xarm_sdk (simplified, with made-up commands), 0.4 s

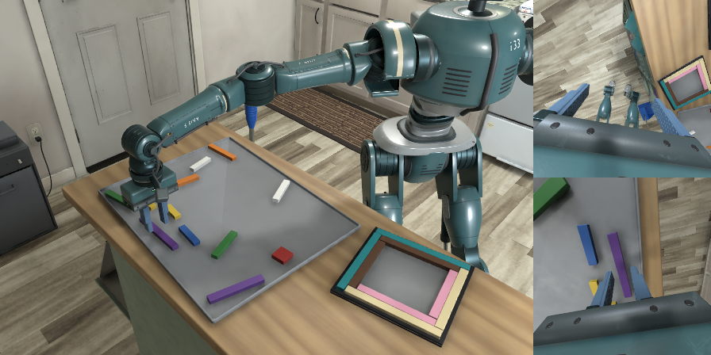R 258 -786 907, 0 0 -100, 58 -81 0, 30. L 497 79 1182, 0 0 -100, 0 -100 0, 110. Base. Camera 1068 -653 1602, -80 12 -59, 14 99 0
right.set_servo_cartesian([258.2, -785.6, 906.8, 179.8, -0.1, 35.8])
right.set_gripper_position(232)
left.set_servo_cartesian([496.6, 79.1, 1181.9, 180.0, 0.0, 0.0])
left.set_gripper_position(850)
base.move(0.0, 0.0, 0.0)

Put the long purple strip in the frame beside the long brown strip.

right.set_servo_cartesian([257.1, -785.3, 900.8, 179.8, 0.1, 35.7])
